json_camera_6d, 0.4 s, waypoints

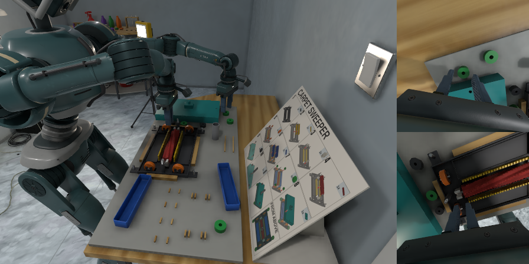R -113 -44 905, 0 84 54, -22 53 -82, 15. L 128 -112 1062, 1 83 55, -60 45 -66, 42. Base. Camera 543, 0 -83 -55
{"right": {"position": [-0.113, -0.044, 0.905], "rotation": [0.976, 0.115, -0.185, -0.218, 0.527, -0.821], "gripper": 0.015}, "left": {"position": [0.128, -0.112, 1.062], "rotation": [0.800, 0.328, -0.503, -0.600, 0.446, -0.664], "gripper": 0.042}, "base": [0.000, 0.000, 0.000]}

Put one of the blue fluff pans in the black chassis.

{"right": {"position": [-0.036, 0.008, 0.826], "rotation": [0.784, 0.332, -0.525, -0.621, 0.433, -0.653], "gripper": 0.015}, "left": {"position": [0.128, -0.112, 1.062], "rotation": [0.800, 0.328, -0.503, -0.600, 0.446, -0.664], "gripper": 0.042}, "base": [0.000, 0.000, 0.000]}
